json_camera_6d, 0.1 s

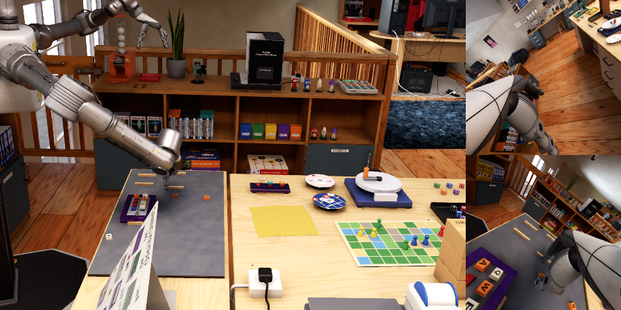R -233 97 1688, -5 90 44, -8 -44 89, 19, tips 15 27 134, 16 75 135, 7 48 76, -11 43 70. L -360 -489 2149, -4 93 38, -93 10 -35, 104, tips 9 10 133, 25 -112 135, 6 -113 135, -11 -113 131. Base. Camera 804, 4 -93 -37
{"right": {"position": [-0.233, 0.097, 1.688], "rotation": [-0.996, -0.005, -0.094, -0.082, -0.442, 0.893], "gripper": 0.019, "thumb": [0.015, 0.027, 0.134], "index": [0.016, 0.075, 0.135], "middle": [0.007, 0.048, 0.076], "ring": [-0.011, 0.043, 0.070]}, "left": {"position": [-0.360, -0.489, 2.149], "rotation": [0.367, 0.363, -0.856, -0.929, 0.105, -0.354], "gripper": 0.104, "thumb": [0.009, 0.010, 0.133], "index": [0.025, -0.112, 0.135], "middle": [0.006, -0.113, 0.135], "ring": [-0.011, -0.113, 0.131]}, "base": [0.000, 0.000, 0.000]}

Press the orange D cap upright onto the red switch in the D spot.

{"right": {"position": [-0.199, 0.102, 1.710], "rotation": [-0.994, 0.011, -0.106, -0.100, -0.441, 0.892], "gripper": 0.019, "thumb": [0.015, 0.027, 0.134], "index": [0.016, 0.075, 0.135], "middle": [0.007, 0.047, 0.078], "ring": [-0.011, 0.043, 0.070]}, "left": {"position": [-0.360, -0.489, 2.149], "rotation": [0.367, 0.361, -0.857, -0.929, 0.105, -0.354], "gripper": 0.104, "thumb": [0.009, 0.010, 0.133], "index": [0.025, -0.112, 0.135], "middle": [0.006, -0.113, 0.135], "ring": [-0.011, -0.113, 0.131]}, "base": [0.000, 0.000, 0.000]}
